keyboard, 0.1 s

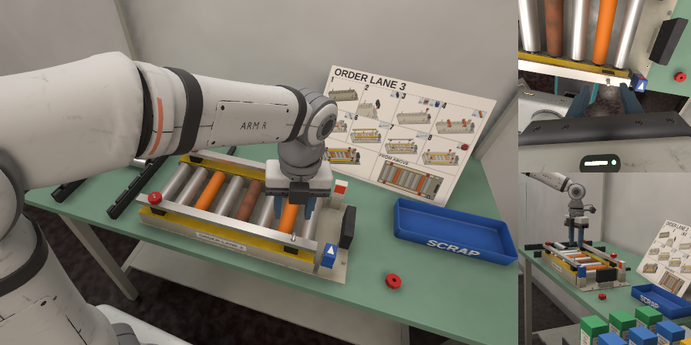R 71 447 338, 1 100 -1, 100 -1 -3, 48. Base. Camera 616, 1 71 71, 100 -1 0

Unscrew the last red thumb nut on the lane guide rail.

> a22 w6 e4
